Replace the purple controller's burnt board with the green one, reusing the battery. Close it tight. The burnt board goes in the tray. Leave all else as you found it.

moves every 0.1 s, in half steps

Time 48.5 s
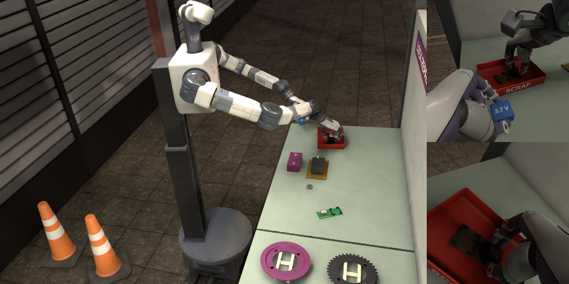C531 R615767676501600502600499493028t515525624i523568625m506568625r490540563l478539557e533695620 L585755710494581442404511525014t515473624i516433625m506455563r490457556l478458551e510705805

R500460500r500500502e509476484
R496446486499504497500r500500502l500500502
R486448460497512494500
R477458433495520488500
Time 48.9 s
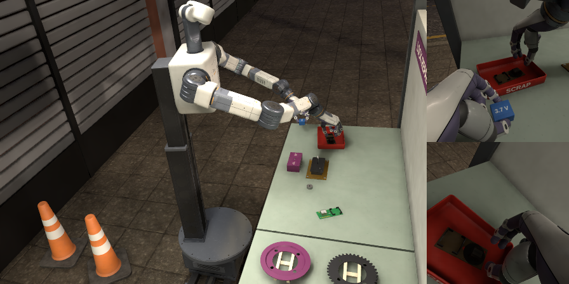C531 R614756670505600500599495487028t515525624i523568625m506568625r490540566l478539559e534691613 L585755710494581442404511525014t515473624i516433625m506455563r490457556l478458551e510705805

R470470416494524483500l501500501
R466478408493528480500e474494425
R464482407492528479500
R467480406490528481500
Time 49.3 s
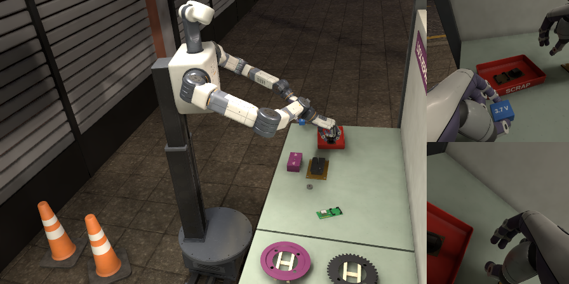C531 R607751650520598492592479468028t515525624i523568625m506568625r490540566l479539559e529690596 L585755710494581442404511525014t515473624i516433625m506455563r490457556l478458551e510705805

R467482409492528482500
R468480407493530480500e468498447
R468482407492530479500e470496452
R468484407490528481500e470500460
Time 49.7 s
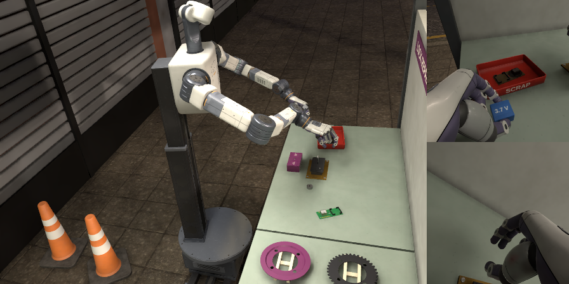C531 R601747630532593482579463451028t515525624i523568625m506568625r490540566l479539559e522690585 L585755710494581442404511525014t515473624i516433625m506455563r490457556l478458551e510705805

R467490409489528482500e468504463
R468496407490528485500e469504466
R470502408493528492500e468504467
R471510407501528498500e466500466
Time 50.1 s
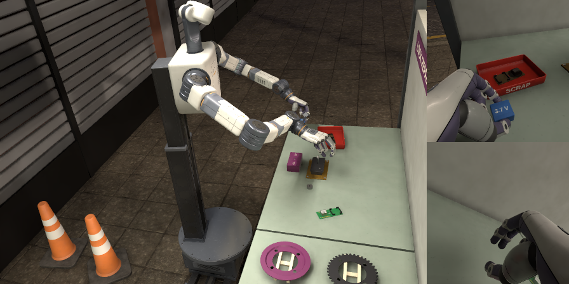C531 R594746610535589470564454438028t515525624i523568625m506568625r490540566l479539559e514690576 L585755710494581442404511525014t515473624i516433625m506455563r490457556l478458551e510705805

R470516404509530505500e464496463
R472516401516530509500e460492461
R473516403519528511500e459488460
R473518403520528509500e459486462
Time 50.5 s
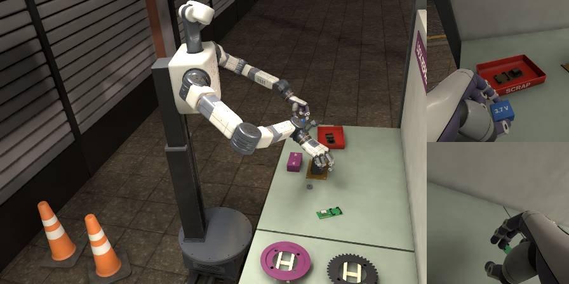C531 R587750589523594474551466421028t515525624i523568625m506568625r490540566l479539559e506689568 L585755710494581442404511525014t515473624i516433625m506455563r490457556l478458551e510705805

R471520402519528511500
R473518403519528511500
R473518403521528512500
R471518402521528512500e467484476
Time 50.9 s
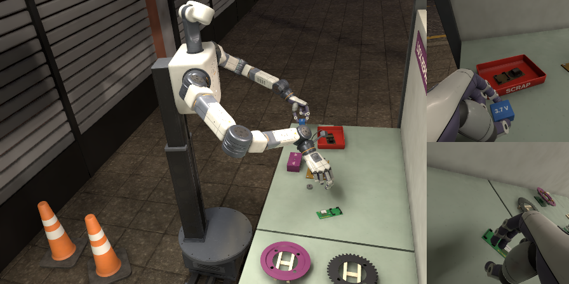C531 R581754568511598485535483408028t515525624i523568625m506568625r490540566l479539559e498687561 L585755710494581442404511525014t515473624i516433625m506455563r490457556l478458551e510705805

R471518402519528511500e474482480
R472518401520528509500
R471520402520528509500
R476514421514522508500 Lt501487497
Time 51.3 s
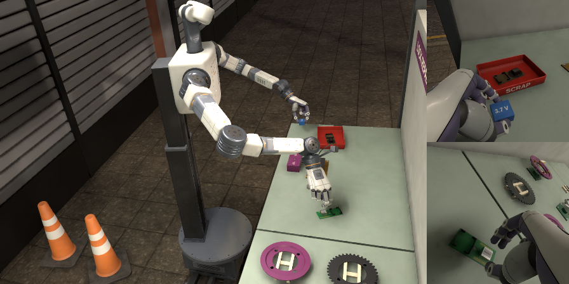C531 R575758547501600499516499401028t515525624i523568625m506568625r490540566l479539559e492684558 L585755710494581442404511525014t515473624i516433625m506455563r490457556l478458551e510705805

R489506463507510504500
hold
hold
hold
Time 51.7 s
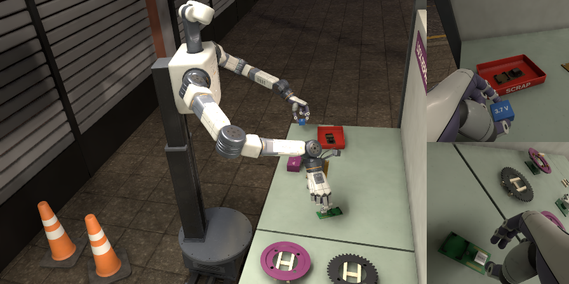C531 R574759545500600501514501401028t515525624i523568625m506568625r490540566l479539559e492684557 L585755710494581442404511525014t515473624i516434625m506455563r490457556l478458551e510705805

hold
R505520503500498500500
R509540505500496500500
R506548506500496500500
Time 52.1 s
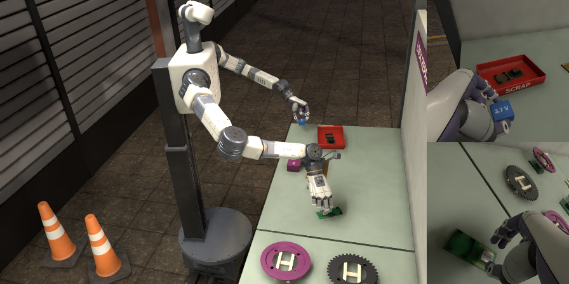C531 R575764546500600501516501401028t515525624i523568625m506568625r490540566l479539559e493686559 L585755710494581442404511525014t515473624i516434625m506455563r490457556l478458551e510705805

R502540501
R500524500
hold
hold
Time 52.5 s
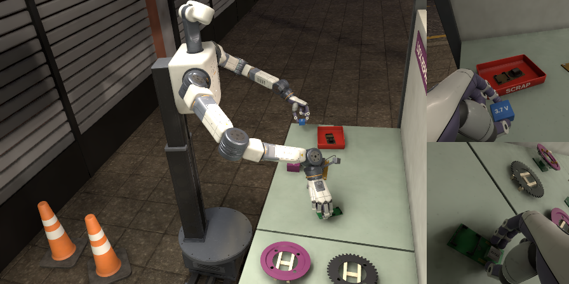C531 R575769546500600501516501401028t515525624i523568625m506568625r490540566l479539559e494689560 L585755710494581442404511525014t515473624i516434625m506455563r490457556l478458551e510705805

hold
Rt500505500i500496500m500496500
hold
Rt500505500i500495500m500496500
Rt500504500i500495500m500496500
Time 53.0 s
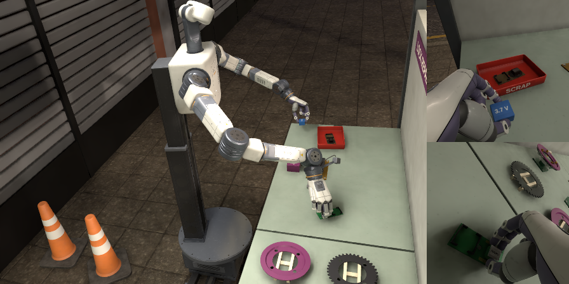C531 R575769546500600501516501401020t515530624i523564625m506565625r490540566l479539559e494689560 L585755710494581442404511525014t515473624i516434625m506455563r490457556l478458551e510705805

Rt500504500i500495500m500496500
Rt500501500i500499500m501500500
Rt501506498i500499499m500499499r500500499l500500499
Rt501510496i499497498m500497498r500500497l500500497
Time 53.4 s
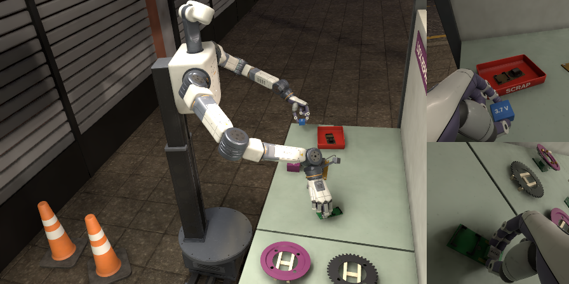C531 R575768546500600501516500401018t515530625i524563626m506564625r490540566l479539559e494688560 L585755710494581442404511525014t515473624i516434625m506455563r490457556l478458551e510705805

Rt501512496i499495498m500495498
Rt501510497r500500497
Ri499494499r500500497l501501498
R502498501l501501498
